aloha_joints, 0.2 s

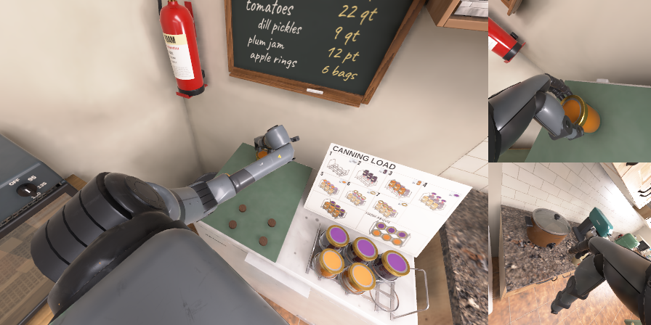R joints 75 134 -76 115 -90 57 -140, 430 -499 443, 2 -1 -100, 82 -57 2, 96, tips 17 -13 122, 29 106 123, 6 107 125, -18 107 121. L joints 24 22 -16 74 -9 -83 78, 631 368 118, 0 0 -100, -47 -88 0, 64, tips 17 -6 123, 27 -86 124, 6 -88 124, -14 -43 56. Torso joints 838. Base. Camera 111 51 740, 50 43 -75, 65 -76 0
[0.411, 0.378, -0.275, 1.290, -0.158, -1.448, 1.370, 0.67, 0.017, -0.006, 0.123, 0.027, -0.086, 0.124, 0.006, -0.088, 0.124, -0.014, -0.043, 0.056, 1.310, 2.344, -1.328, 2.006, -1.576, 0.995, -2.435, 1.00, 0.017, -0.013, 0.122, 0.029, 0.106, 0.123, 0.006, 0.107, 0.125, -0.018, 0.107, 0.121, 0.838, 0.000, 0.000, 0.000]

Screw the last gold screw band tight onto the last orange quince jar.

[0.548, 0.285, -0.233, 1.084, -0.244, -1.619, 1.648, 0.52, 0.019, -0.041, 0.118, 0.026, -0.069, 0.123, 0.006, -0.071, 0.121, -0.013, -0.043, 0.056, 1.310, 2.345, -1.330, 2.006, -1.574, 0.992, -2.438, 1.00, 0.017, -0.013, 0.122, 0.029, 0.106, 0.124, 0.006, 0.107, 0.125, -0.018, 0.107, 0.121, 0.838, 0.000, 0.000, 0.000]
